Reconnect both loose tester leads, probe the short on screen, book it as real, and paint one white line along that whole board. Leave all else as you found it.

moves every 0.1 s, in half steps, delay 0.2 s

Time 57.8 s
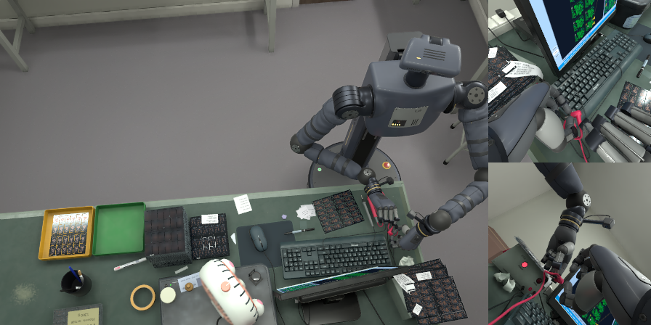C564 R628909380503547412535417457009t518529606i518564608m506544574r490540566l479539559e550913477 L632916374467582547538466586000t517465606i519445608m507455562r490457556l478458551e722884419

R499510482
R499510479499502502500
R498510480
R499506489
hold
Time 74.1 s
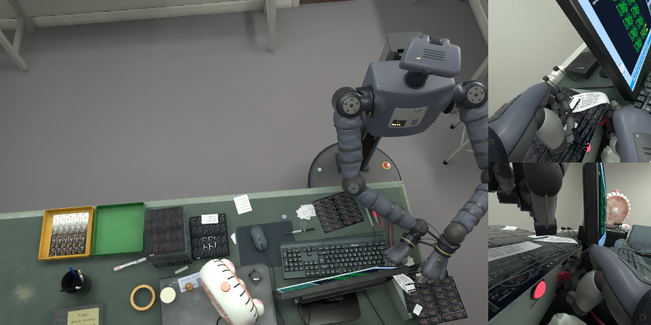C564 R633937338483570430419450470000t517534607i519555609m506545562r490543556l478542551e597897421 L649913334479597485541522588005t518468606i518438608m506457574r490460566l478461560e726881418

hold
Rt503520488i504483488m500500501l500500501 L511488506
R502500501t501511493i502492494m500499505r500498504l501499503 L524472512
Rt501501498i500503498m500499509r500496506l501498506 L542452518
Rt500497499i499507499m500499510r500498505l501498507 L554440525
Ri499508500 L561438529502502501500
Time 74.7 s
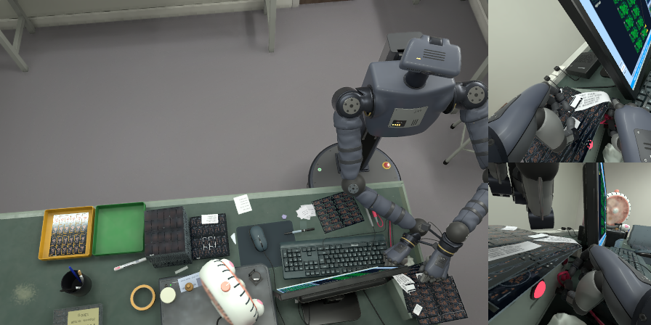C564 R633937338483570430419450470000t517534607i519555609m506544564r490543557l478542551e596897421 L651910335479597485541522588005t518468606i518438608m506457574r490460566l478461560e729880419

Ri499506501m500500502r500500503l500499504e501506506 L562444535
R498492506i500502500m500500502l500500502 L556462535504506501500
R496484515r500500502l500500501e484512510 L550482537506508502500e553480530
R492478519i500499500r500500502e479516516 L547498540507510503500
R490474525t500499500i500501500r500500502e480522522 L545506544509512505500
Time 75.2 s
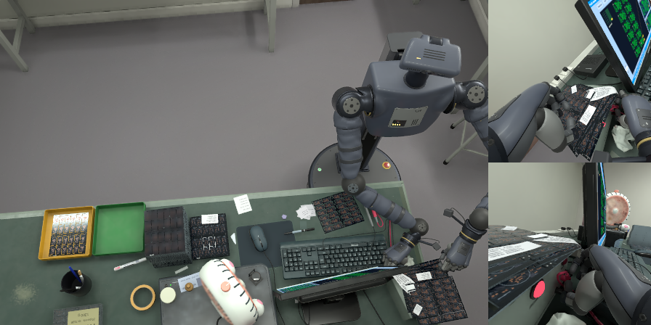C564 R633936338483570430419450470006t517532606i518563608m506543573r490540564l478539559e596898422 L667896343478597487543522588005t518468606i518438608m506457574r490460566l478461560e744874425

R489460540e473528530 L543508542509514505500
R484450551500498500500t500498500i499502500e466534539 L543508542509512505500
R479446558499494502500e460536547 L543508542507512503500
R477448554495488503500e452528541 L542510544507512503500
R484470533492478507500 L540512545509514505500
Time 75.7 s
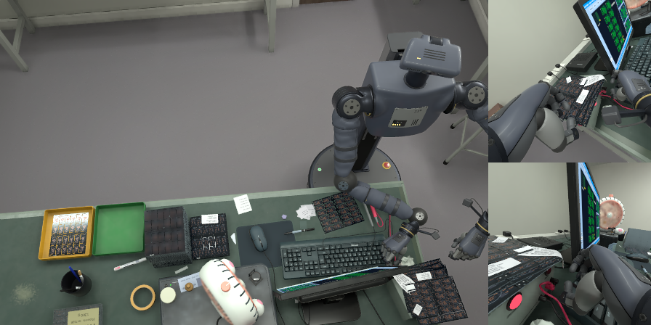C564 R631927347484570431419451469008t517531606i518564608m506543575r490540566l478539559e589905429 L679897354473596496551517584005t518468606i518438608m506457574r490460566l478461560e756872435

R491496511491470511500 L536516547509514505500
R496508499491466511500 L529522547509514505500
R498508499490464510500 L520524549511514506500
R500506500492464509500 L508528550511514506500
R502506504492464509500 L500530548509514505500t500501500
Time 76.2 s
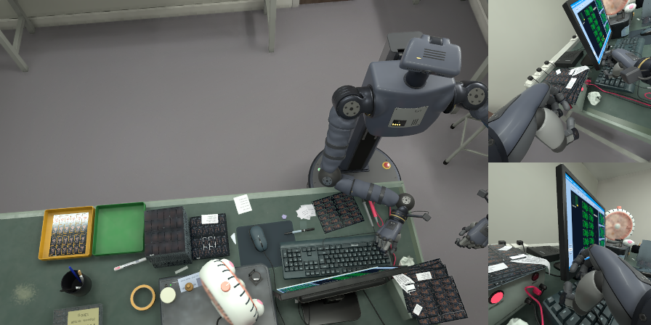C564 R627921354495565424431443455009t517530606i517565608m506543575r490540566l478539559e574908436 L689901367470595507561514578005t518468606i518438608m506457574r490460566l478461560e765870446

R502504504492464509500e439478500 L489532542509514505500
R505504504494464511500 L479534539507512503500i500499500
R505502504494464511500 L471536536507510503500
R505504507495464509500 L466534532507510503500t500501501
R502502507497464510500 L465534531506510502500
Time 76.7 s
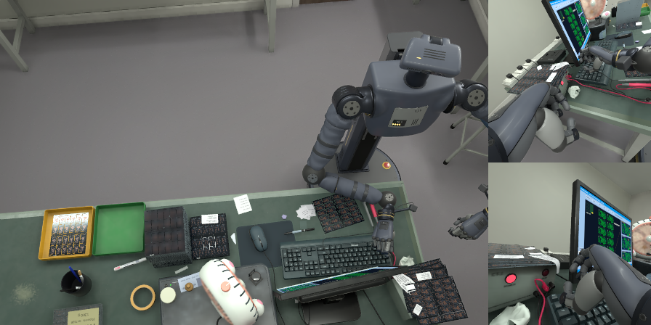C564 R629922355515560422454434440009t517529606i517565608m506543575r490540566l478539559e558904437 L688909380467593518570511571006t518468606i518438608m506457574r490460566l478461560e767872452

R502500507497464510500 L463534530506508502500t500501500
R504502508497464510500 L463534530506508502500t500501500
R504502508497464510500 L463532530505510504500i500499500
R504500508496464512500 L465532531505510504500
R504500508497464513500e461460491 L463534530506508502500t500501500
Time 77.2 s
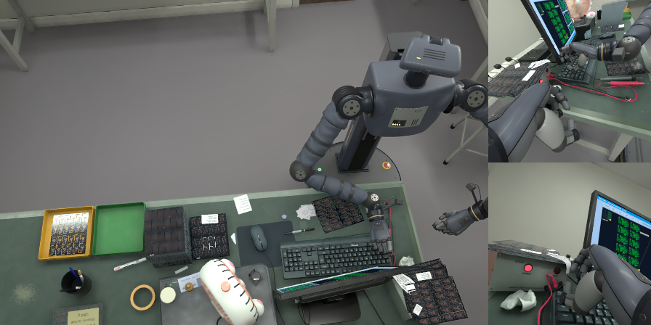C564 R631922357535560428483429432009t517529606i517565608m506543575r490540566l478539559e544896437 L678918389467590527575508565008t518469606i518437608m506456574r490460566l478461560e764878452

R501498508498464512500e463458491 L463534530506508502500
R501498508498464512500 L463534530506508505500t500501500
R500500510500464513500 L465534531505508504500
R498500509500464513500 L466532529506508502500t500501500i500499500
R498500509500466513500 L470528525506508502500
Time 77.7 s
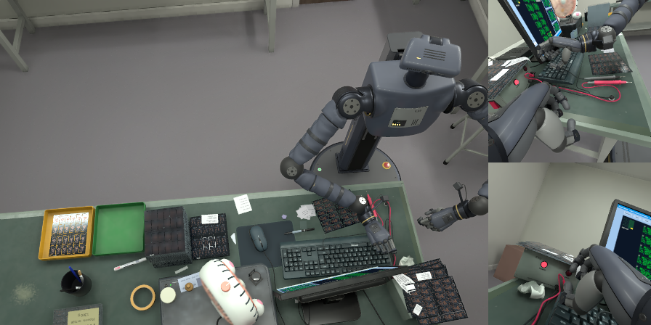C564 R632922360550563441514427434009t517529606i517565608m506543575r490540566l478539559e535886436 L669927397466588534580508559009t518470606i518436608m506456574r490460566l478461560e760884451

R500500510500466513500 L474524520503506503500
R497500510502466514500 L486514512502504501500
R497500510502468514500e488480496
R497502510500470516500e492458475
R497504510502470514500
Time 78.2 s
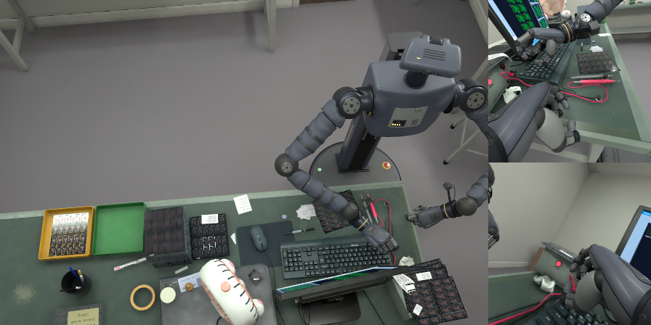C564 R632923363558570459544431443009t517529606i517565608m506543575r490540566l478539559e529880435 L661934403467586540584507554010t518471606i518435608m506456574r490460566l478461560e755889451

R498502512503470515500 L500500500
R497502513505468517500
R497502516505466517500
R495504516503466518500
R496506517505466519500
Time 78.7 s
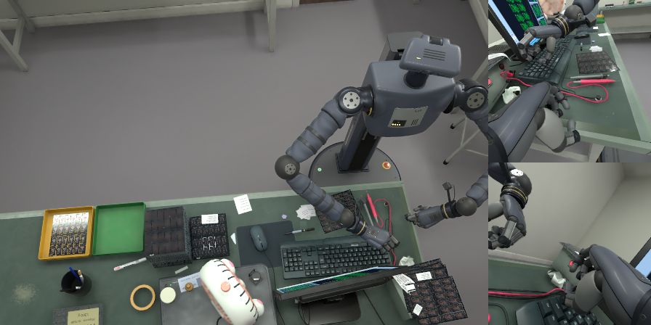C564 R631924367556579476567439458009t517529606i517565608m506543575r490540566l478539559e530861423 L661934403467586540584507554010t518471606i518435608m506456574r490460566l478461560e755889450

R496506517505466519500e544436458
R496506517505468519500e542450467
R496506517506468518500e541462471
R499504517506468518500e541466474
R499508520505468519500e538474479
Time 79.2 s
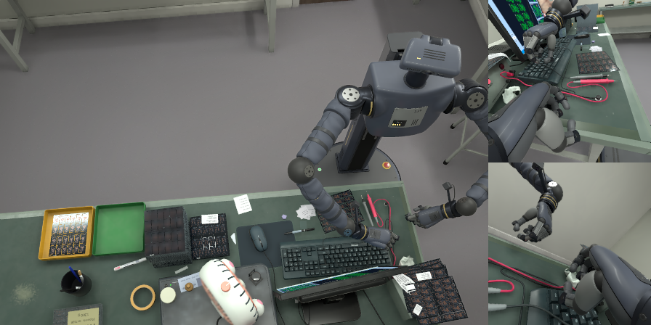C564 R630926372546588495586454480009t517529606i517565608m506543575r490540566l478539559e540841411 L661934403467586540584507554010t518471606i518435608m506456574r490460566l478461560e755889450

R501504518505468519500e540478479
R501504518505466519500e538484482
R501502518505466519500e535486485
R501502518504468521500e535490485
R503500518504468521500e538492484
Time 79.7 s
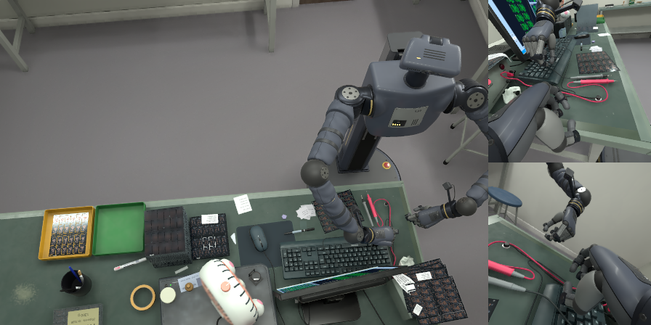C564 R629928378529595511595470507009t517529606i517565608m506543575r490540566l478539559e550835405 L661934403467586540584507554010t518471606i518435608m506456574r490460566l478461560e755889450

R503500518503468518500e538498484
R502500517503468518500e537502486
R503498515504468521500e536506488
R504496514502470520500e534504489
R504494514503470518500e536502490
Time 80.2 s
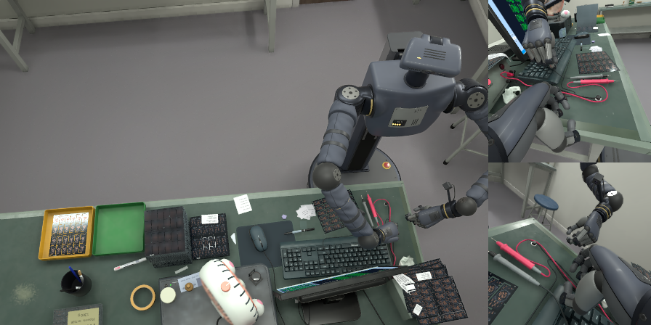C564 R628928383507598520593486535009t517529606i517565608m506543575r490540566l478539559e560833401 L661934404467586540584507554010t518471606i518435608m506456574r490460566l478461560e755889450

R503496513503474515500e533506491
R502498510501482511500e523506493
R501498508502490507500e513502497
R500498503500496503500
hold
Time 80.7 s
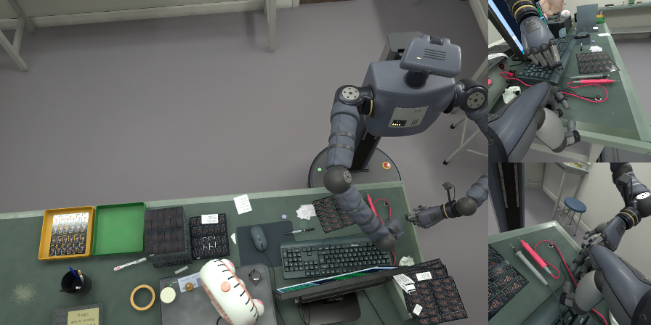C564 R628927386487597521583499556009t517529606i517565608m506543575r490540566l478539559e568834399 L661934403467586540584507554010t518471606i518435608m506456574r490460566l478461560e755889450

hold
hold
B500500496
B498500484
B496500468
R496500502 B494500452
